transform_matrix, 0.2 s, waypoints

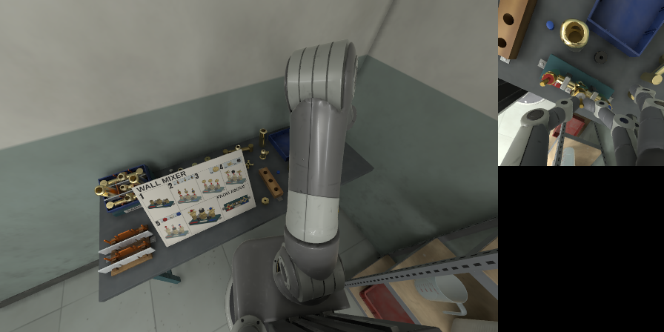R 497 -246 133, 5 -4 -100, 72 -70 6, 2, tips 0 -14 175, 30 94 176, 0 12 177, -30 98 175. Camera 13 147 819, 59 -8 -80, -13 -99 0
matrix: 0.698 0.715 0.045 0.497 0.716 -0.697 -0.039 -0.246 0.004 0.060 -0.998 0.133; gripper: 0.002; thumb: 0.000 -0.014 0.175; index: 0.030 0.094 0.176; middle: 0.000 0.012 0.177; ring: -0.030 0.098 0.175

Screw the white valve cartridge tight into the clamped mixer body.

matrix: 0.941 0.337 0.024 0.496 0.338 -0.940 -0.055 -0.246 0.004 0.060 -0.998 0.133; gripper: 0.000; thumb: 0.000 0.002 0.167; index: 0.030 0.095 0.176; middle: 0.000 -0.012 0.164; ring: -0.030 0.097 0.176
